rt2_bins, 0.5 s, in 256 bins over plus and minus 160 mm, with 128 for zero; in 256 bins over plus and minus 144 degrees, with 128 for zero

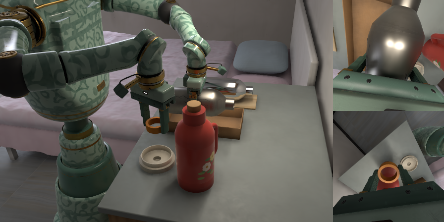R 471 -303 266, 0 1 -100, -92 40 0, 52. L 509 22 147, -1 1 -100, 1 -100 -1, 97. Base. Camera 736 -975 729, -28 81 -51, 95 29 -7

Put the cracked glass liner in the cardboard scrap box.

0 128 128 128 128 128 128 140 126 167 117 128 127 128 44 128 128 128
